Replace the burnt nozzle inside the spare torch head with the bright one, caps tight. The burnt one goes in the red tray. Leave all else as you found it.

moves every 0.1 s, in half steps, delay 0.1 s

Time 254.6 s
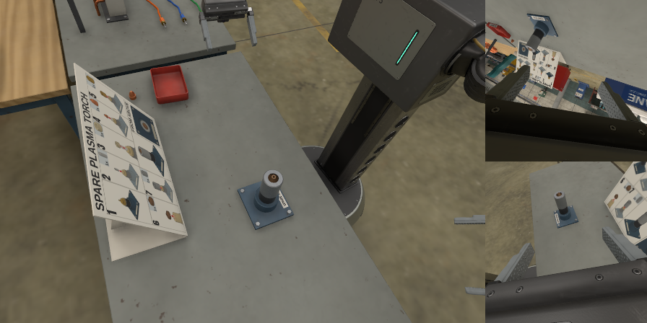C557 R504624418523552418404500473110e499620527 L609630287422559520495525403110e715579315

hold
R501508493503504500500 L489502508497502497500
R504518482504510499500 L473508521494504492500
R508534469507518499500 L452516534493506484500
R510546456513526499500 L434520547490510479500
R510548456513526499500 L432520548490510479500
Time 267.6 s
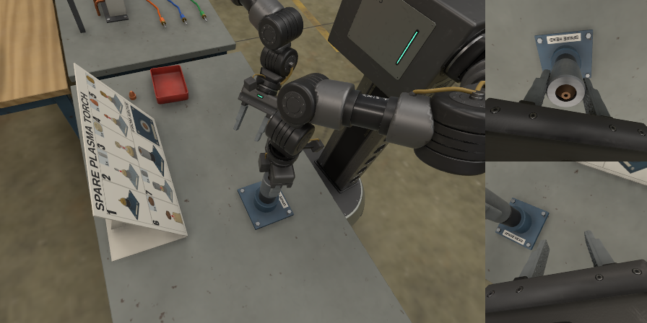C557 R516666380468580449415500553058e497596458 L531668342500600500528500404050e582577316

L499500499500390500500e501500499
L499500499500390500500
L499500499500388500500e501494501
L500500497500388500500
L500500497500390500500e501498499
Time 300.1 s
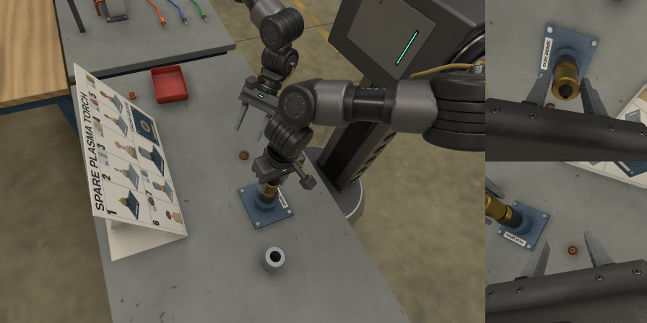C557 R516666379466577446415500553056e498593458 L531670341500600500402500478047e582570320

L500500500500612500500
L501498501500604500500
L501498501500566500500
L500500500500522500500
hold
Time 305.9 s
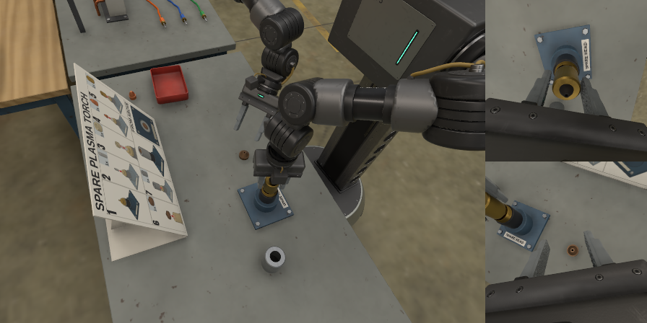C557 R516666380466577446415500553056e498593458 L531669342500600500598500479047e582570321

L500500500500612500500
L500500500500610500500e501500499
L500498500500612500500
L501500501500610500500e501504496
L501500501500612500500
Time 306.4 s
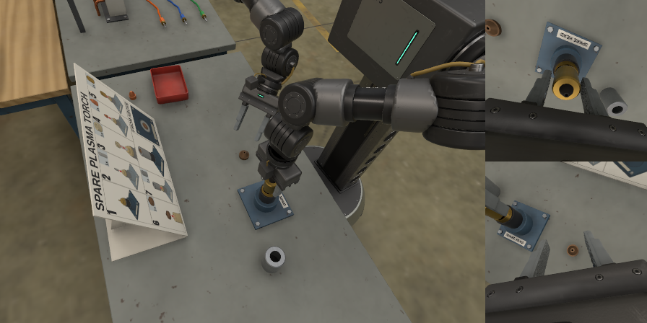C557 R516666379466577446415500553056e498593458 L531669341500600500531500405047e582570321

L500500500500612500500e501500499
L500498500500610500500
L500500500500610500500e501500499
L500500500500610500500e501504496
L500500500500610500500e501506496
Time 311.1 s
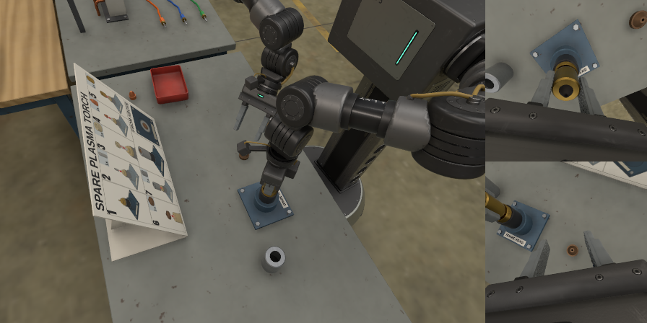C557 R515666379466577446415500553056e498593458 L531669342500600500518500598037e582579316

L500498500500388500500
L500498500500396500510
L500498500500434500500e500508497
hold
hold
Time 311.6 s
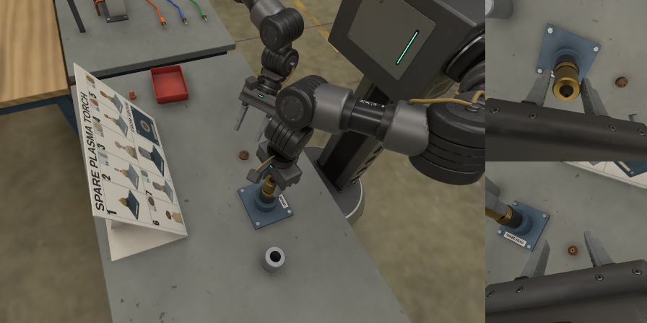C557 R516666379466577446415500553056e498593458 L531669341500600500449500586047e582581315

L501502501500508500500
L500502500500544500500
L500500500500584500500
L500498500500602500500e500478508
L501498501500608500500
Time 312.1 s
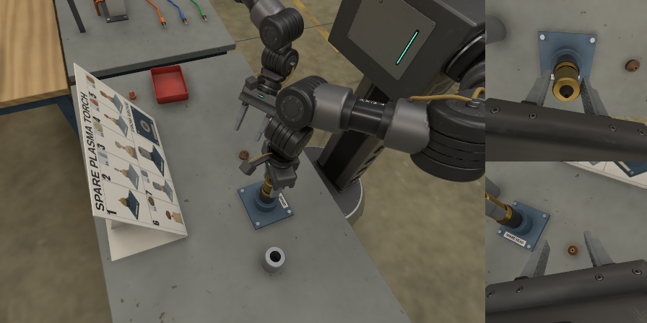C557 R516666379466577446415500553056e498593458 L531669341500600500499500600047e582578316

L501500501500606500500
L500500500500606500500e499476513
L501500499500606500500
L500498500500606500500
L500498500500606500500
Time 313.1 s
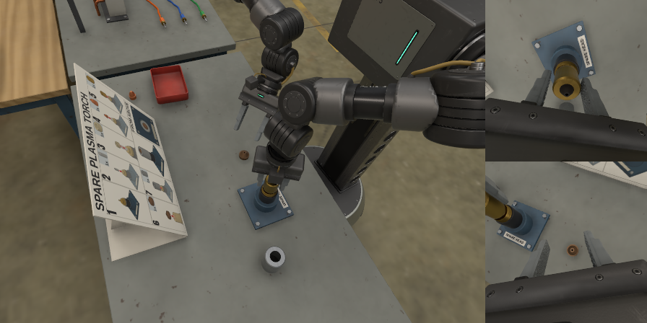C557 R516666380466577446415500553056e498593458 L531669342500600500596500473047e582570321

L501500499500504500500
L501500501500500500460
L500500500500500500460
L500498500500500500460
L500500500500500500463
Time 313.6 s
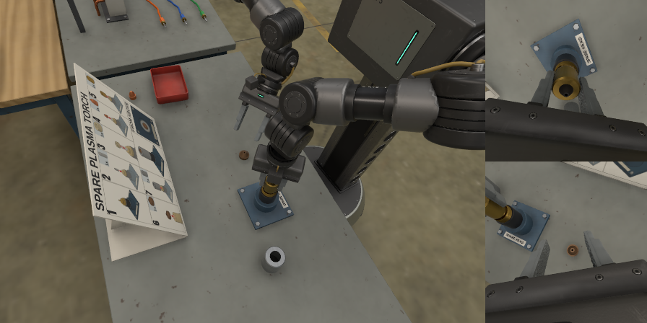C557 R516666380466577446415500553056e498593458 L531669341500600500596500471037e582570320

L500500500500492500500
L500498500500460500500
L500498500500426500500
L500498500500408500500
L500498500500408500500e500516492
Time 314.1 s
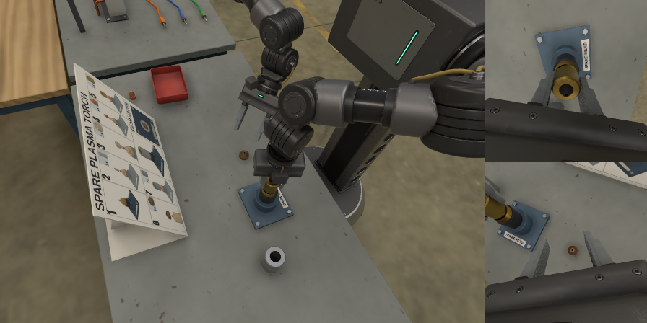C557 R516666379466577446415500553056e498593458 L531669341500600500599500517037e582573319

L500498500500406500500
L500498500500404500500
L500498500500406500500e500518492
L500498500500408500500
L500498500500406500500e500514494
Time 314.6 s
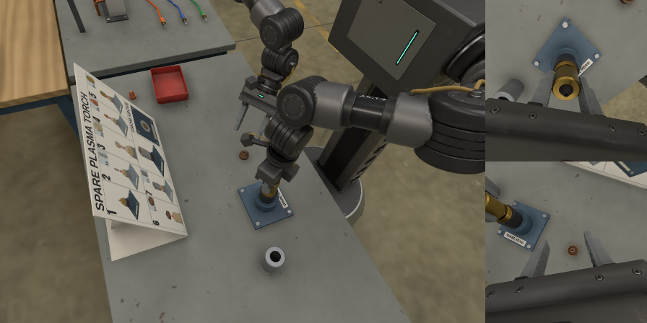C557 R516666379466577446415500553056e498593458 L531669342500600500550500587037e582578316

L500498500500406500500e500500500
L500498500500406500500e500494503
L499498499500410500500
L500496500500430500500
L500494500500452500500
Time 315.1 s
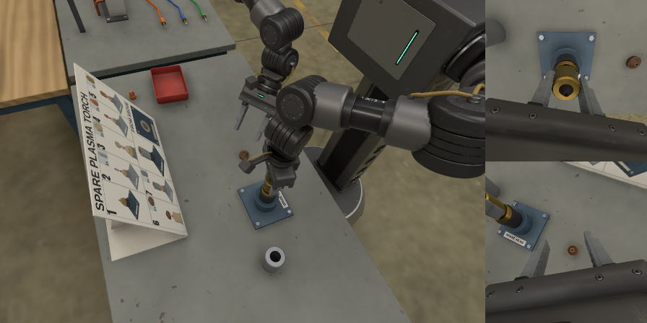C557 R516666380466577446415500553056e498593458 L531668342500600500471500596037e582579316

L500490500500462500500
L500488500500466500500
L500490500500478500500
hold
hold
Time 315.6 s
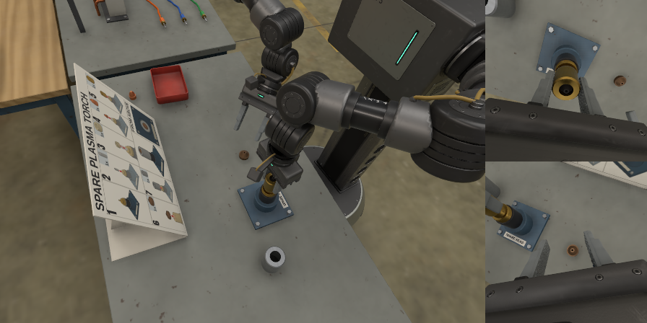C557 R516666380466577446415500553056e498593458 L531666341500600500449500586037e583580315

hold
L501482501e504470507
R503498497 L501464501e507450513
R508492483499496501500 L501446504e511448511
R517486463499494501500 L503440500
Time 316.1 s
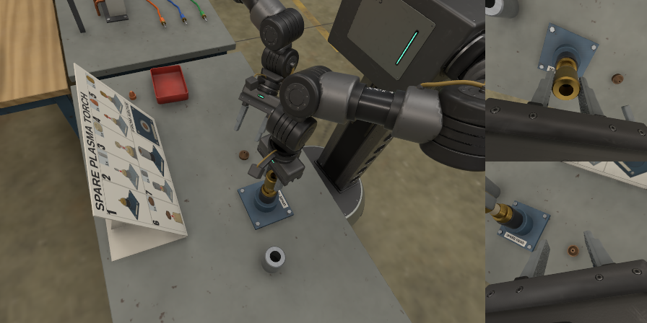C557 R516665378467577446415500552056e498593457 L531660342500600500449500586037e584572317

R525480438499490501500 L503436486
R533474419497488500496 L506442469500498500500e525450503
R537470412497486500500 L511466441500494500500e531462492
R540468409496486501494 L516486419500492500500e535484476
R537470412497486503500 L517498407500492500500
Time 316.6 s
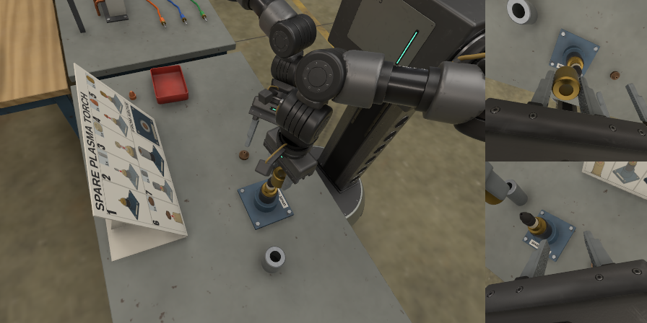C557 R525659358473576441409500542050e505591444 L533648330500600500446500584037e591563315

R534472415499486501500 L517500404499492501500
R527478434497488500500 L517502409500492500500
R518484456497492500500 L516502419500492500500
R508490480 L511500438497494500500
L509498458497496500500
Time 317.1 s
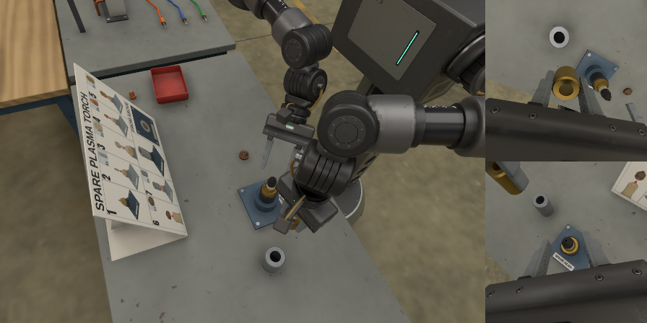C557 R531654342477575438406500534050e511590435 L537649309500600501441499581037e597565309

L504498479
L501498493
hold
hold
R499520496500500500494
R497542492500500500490
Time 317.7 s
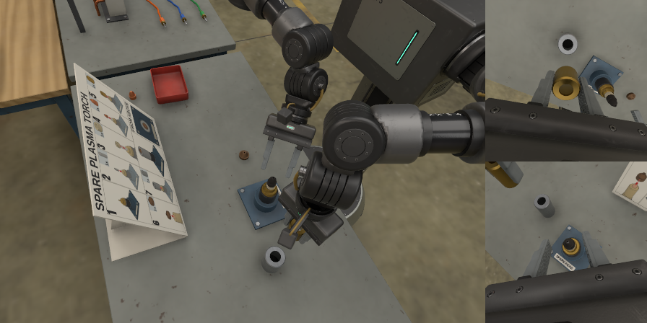C557 R531653342477575438406500534050e512590434 L538649304500600500440500580037e599566307

R496550490
R497544492
R499526496
hold
hold
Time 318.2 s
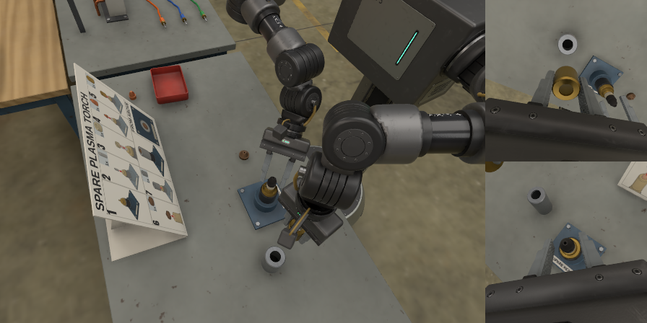C557 R531664340477575438406500534040e512597433 L538649304500600500440500580037e599565308

R501500501499500501460
hold
hold
hold
hold
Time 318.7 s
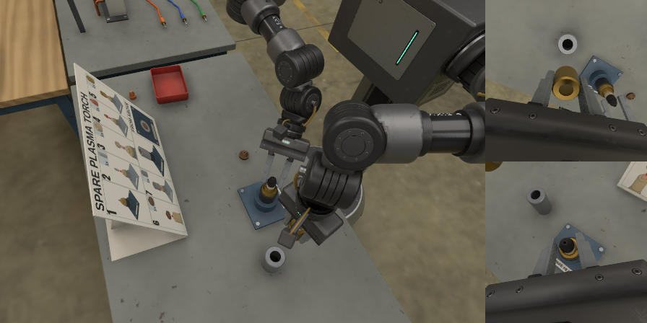C557 R531664340477574437406500534022e512598433 L538649304500600500440500580037e599565308

hold
hold
hold
R500482500
R500462500e503468500
R500448503e503456503
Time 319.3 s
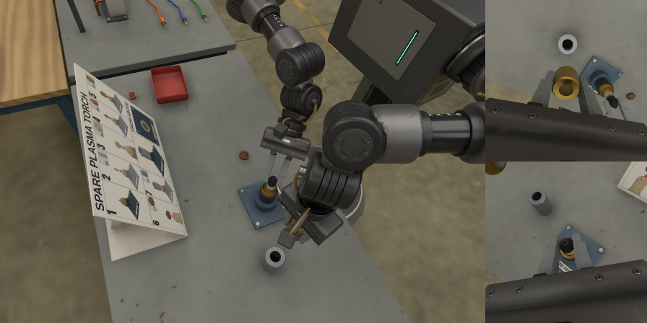C557 R530660340477574437406500534022e512595433 L538649304500600500440500580037e599566308

R499446507
R480460528500506500500
R462482555501514499500
R446500576500518500500
R439512589500520500500
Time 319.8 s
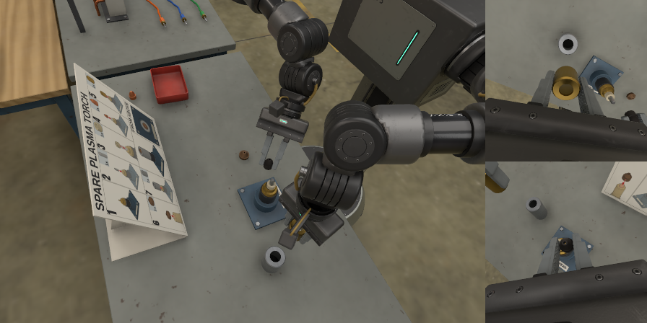C557 R523652350472574439409500542022e507588441 L538649304500600500440500580037e599565307

R438520593500522500500
R439522592500522500500
R439522592501522499500
R439520589501522499500e475498562
R436520592501522501500
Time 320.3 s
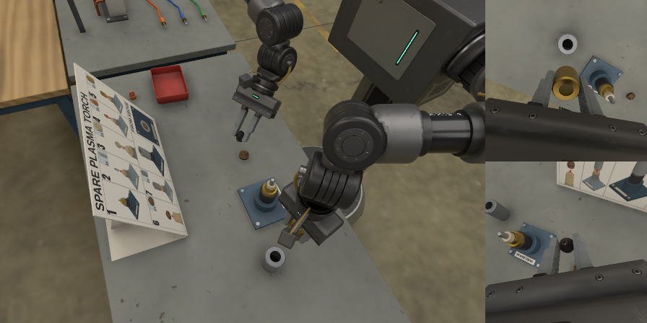C557 R506658374461575446419501559022e498590459 L538649304500600500440500580037e599566307

R438518593501522501500
R441520593500522500500
R439520595500522500500
R439520592500522500500
R441520590500522500500
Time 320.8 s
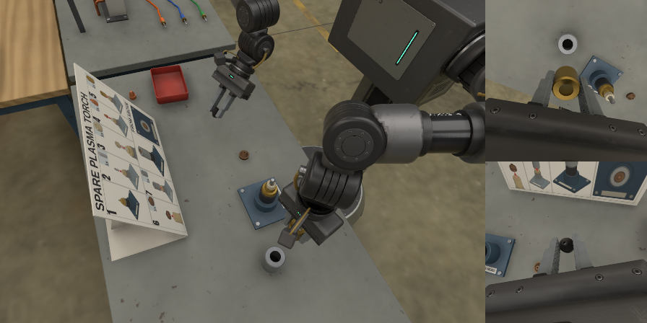C557 R489663399451575455433500574022e492593480 L538649304500600500440500580037e599565308

R439520592501522501500e493510575
R438520593501522501500e497508579
R439518592500522500500
R441520593500522500500
R441518593500522500500
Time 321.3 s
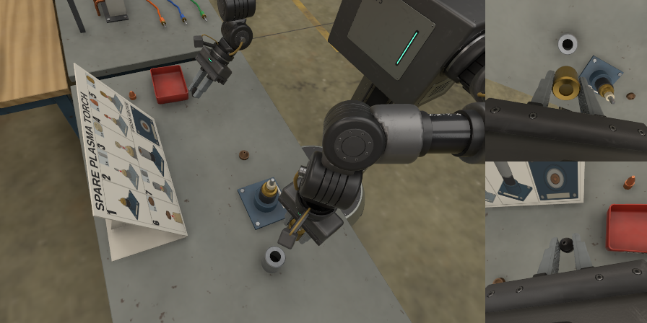C557 R473669424442575466450500586022e491597502 L538649304500600500440500580037e599566308

R441520593500522500500
R443518588500520500500
R446518585500520500500e516508566
R458512568500516500500
R469508551501512501500
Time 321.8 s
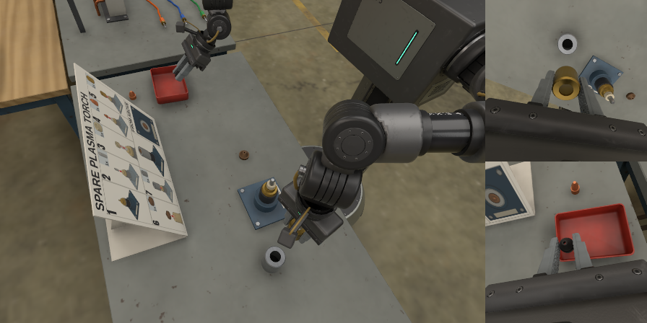C557 R457674446438575478466500594022e495601521 L538649304500600500440500580037e599565308

R486504525
R496500507
hold
hold
hold
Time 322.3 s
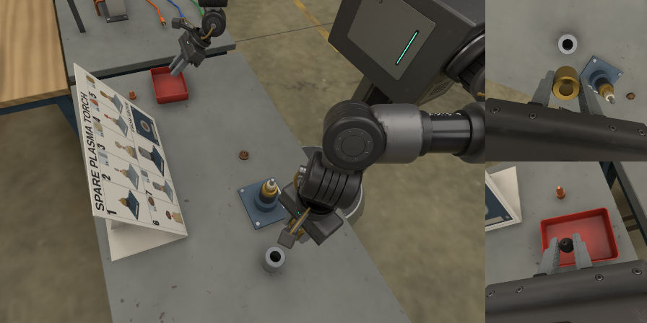C557 R455674450437575480469499595022e496601523 L538649304500600500440500580037e599565308

R500500500
R494506503
R482518507
R475534511
R473550513
R479556510
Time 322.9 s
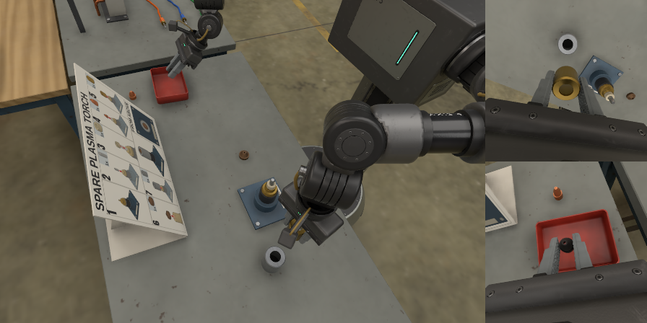C557 R451680451437575480469499595022e497606525 L538649304500600500440500580037e599565307

R490554504
R499544501
R503530500
R503518500
hold
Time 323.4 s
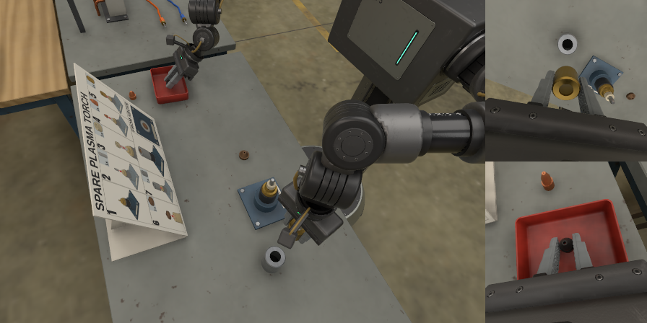C557 R449692452437575480469499595022e497612525 L538649304500600500440500580037e599565308

R500502500499500499519
hold
hold
R501500501
hold
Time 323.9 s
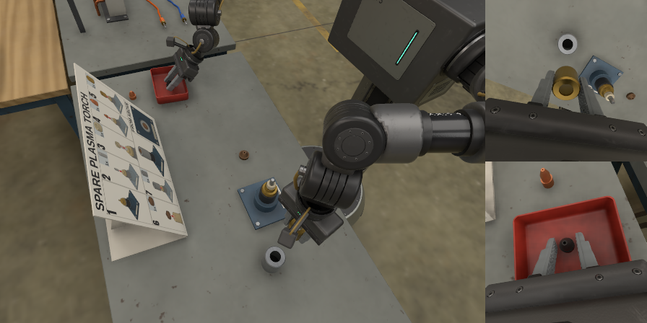C557 R449692452437575479469500595041e497612525 L538649304500600500440500580037e599565308

hold
hold
hold
R500480500
R500460500
R499438499e499464501
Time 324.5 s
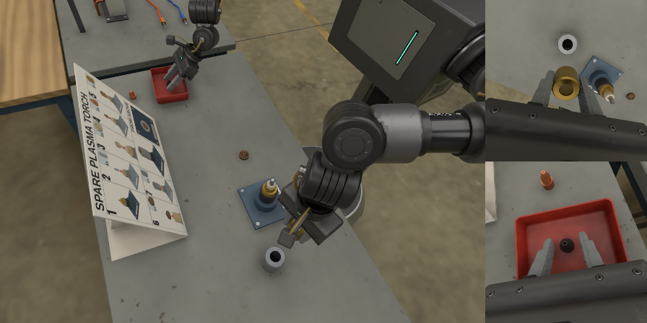C557 R449688452437575479469500595041e497610526 L538649304500600500440500580037e599565308

R494430494500500500503e496456496
R476442484
R455464472501500501503
R435492460500500503500
R425514456
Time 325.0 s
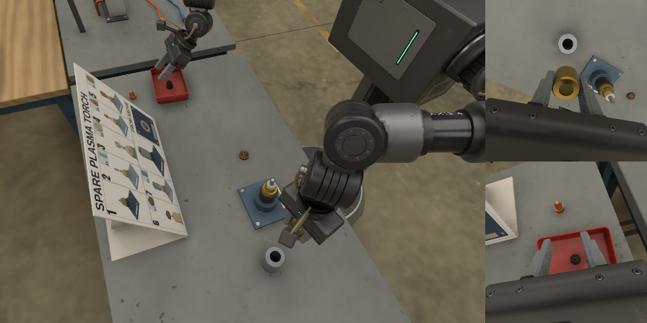C557 R440676446436574479468500595046e495604520 L538649304500600500440500580037e599565307

R426524458499498501500
R432520460499498501503
R449516469
R463510477500498503500
R480504489
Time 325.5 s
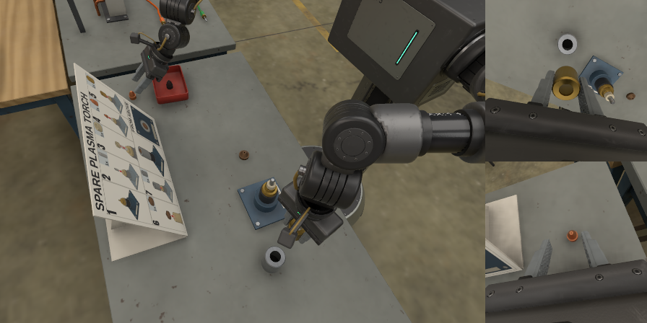C557 R425681437436574478467500595049e492608507 L538649304500600500440500580037e599565308

R494502497
hold
hold
R489508506
R477518508500500500495
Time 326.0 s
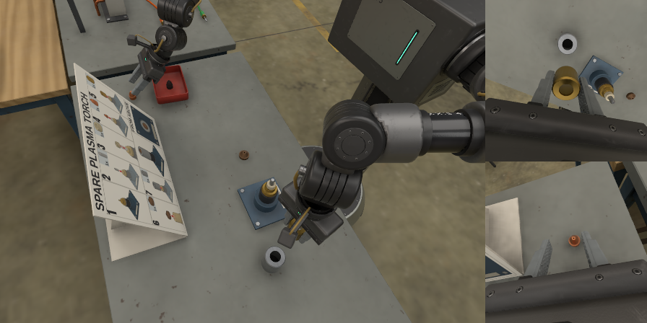C557 R424682436436573478467500594049e492608506 L538649304500600500440500580037e599565308

R479532507e499510487
R486542506500500500492e500518489
R493542501e501524490
R499536501
R501520501
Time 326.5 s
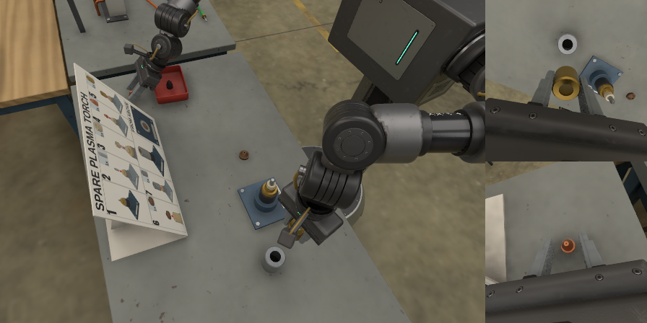C557 R419692437436574478467500594041e492614503 L538649304500600500440500580037e599565307

hold
hold
R500498500500500500460
hold
hold
hold
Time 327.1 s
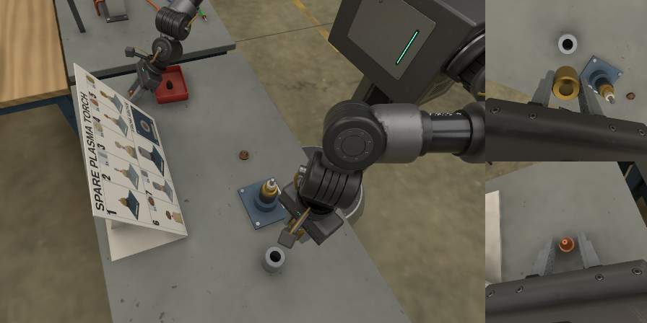C557 R419693438436574478467500594023e492614503 L538649304500600500440500580037e599565307

hold
hold
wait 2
R500478500
R503456497
R517440489500496500500
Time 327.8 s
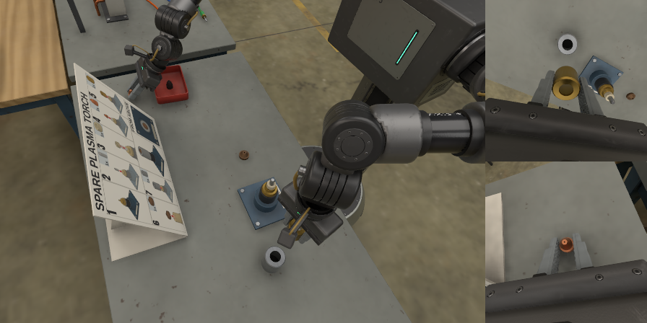C557 R420689437436574478467500594022e492612504 L538649304500600500440500580037e599565307

R533436476500494500500
R552448459500488500500
R569464442500484500500
R578474434500482500500
R581476431499482499500e496480479
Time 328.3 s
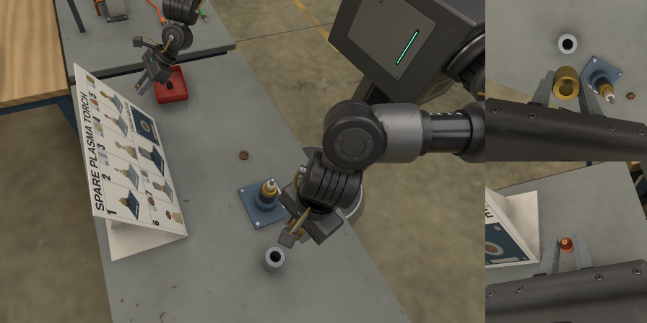C557 R432677427438573471458500591022e492606505 L538649304500600500440500580037e599565307

R582478432499482499500
R583478434501480499500
R581476434501480499500
R581476434500482500500
R582478435500482500500
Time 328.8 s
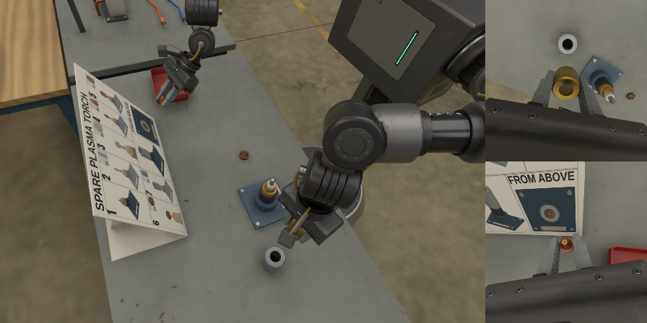C557 R457670408445574460441500581022e491601496 L538649304500600500440500580037e599566308

R582478435500482500500e500478449
R581478434500482500500
R581478434500482500500
R583478434500480500500
R582476435500480500500
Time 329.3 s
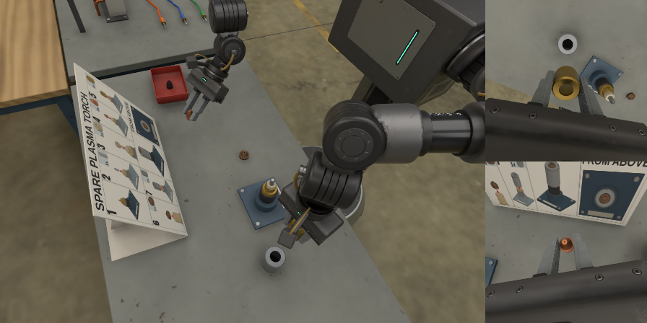C557 R479664390452573451428500570022e492597481 L538649304500600500440500580037e599565307

R581478436501482499500
R582478435499482499500
R582478435500482500500e518480434
R581478436500482500500e523474429
R581476436500482500500
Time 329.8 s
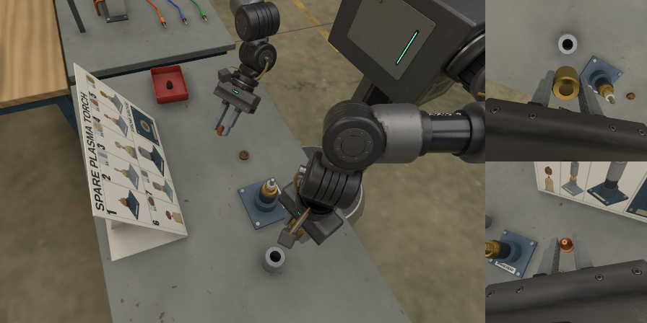C557 R499659375461574445418500558022e495593466 L538649304500600500440500580037e599565307

R585478435500480500500
R583484434499480499500
R583488434499480499500
R582494438500482500500
R575498442500484500500
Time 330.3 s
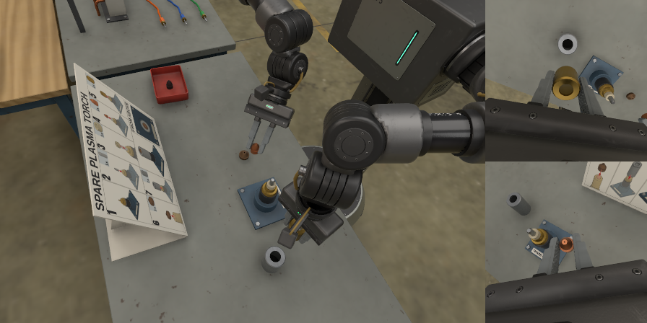C557 R524655356472574438409500541022e505589445 L538649304500600500440500580037e599566308

R561502453500486500500
R542502469500490500500
R523500486
R507500496
hold
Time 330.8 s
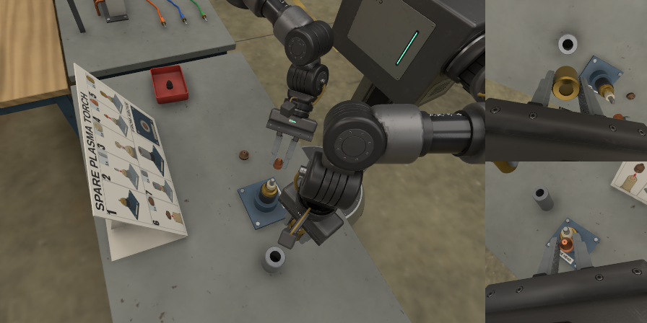C557 R534655348477574437406500534022e510590437 L538649304500600500440500580037e599566308

hold
R492502480
R484504462
R486510460
R489514472
